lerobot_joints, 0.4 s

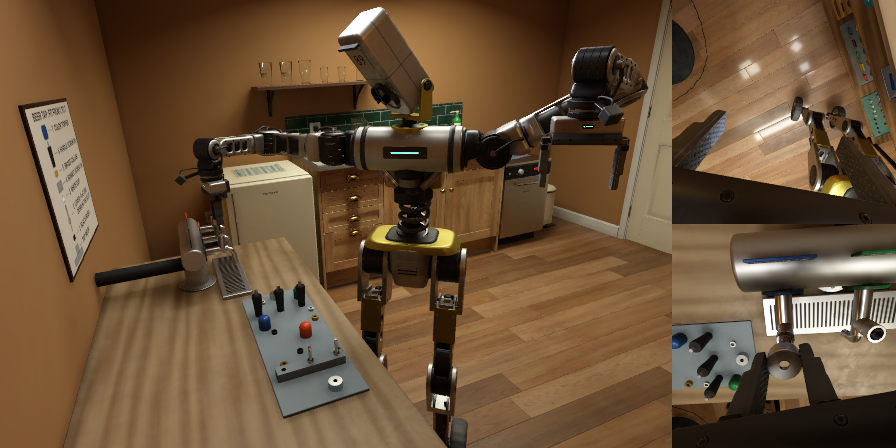R joints 92 115 -87 111 -89 96 -143, 229 -537 249, 0 0 -100, -64 -77 0, 31. L joints 1 118 19 108 124 -98 26, 330 374 423, 0 0 -100, 0 -100 0, 110. Torso joints 479. Base. Camera 1220 206 641, -88 -33 -34, -33 94 -5
{"right_j1.pos": 92.2, "right_j2.pos": 114.5, "right_j3.pos": -86.5, "right_j4.pos": 111.3, "right_j5.pos": -88.7, "right_j6.pos": 95.6, "right_j7.pos": -143.4, "right_grip.pos": 28, "left_j1.pos": 0.7, "left_j2.pos": 118.5, "left_j3.pos": 19.4, "left_j4.pos": 108.3, "left_j5.pos": 123.6, "left_j6.pos": -97.9, "left_j7.pos": 25.5, "left_grip.pos": 100, "t1.pos": 479.1, "forward.pos": 0.0, "left.pos": 0.0, "turn_left.pos": 0.0}

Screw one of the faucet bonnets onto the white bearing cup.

{"right_j1.pos": 90.6, "right_j2.pos": 115.0, "right_j3.pos": -90.5, "right_j4.pos": 111.3, "right_j5.pos": -90.1, "right_j6.pos": 90.1, "right_j7.pos": -143.9, "right_grip.pos": 0, "left_j1.pos": 0.7, "left_j2.pos": 118.5, "left_j3.pos": 19.4, "left_j4.pos": 108.3, "left_j5.pos": 123.6, "left_j6.pos": -97.9, "left_j7.pos": 25.5, "left_grip.pos": 100, "t1.pos": 479.2, "forward.pos": 0.0, "left.pos": 0.0, "turn_left.pos": 0.0}
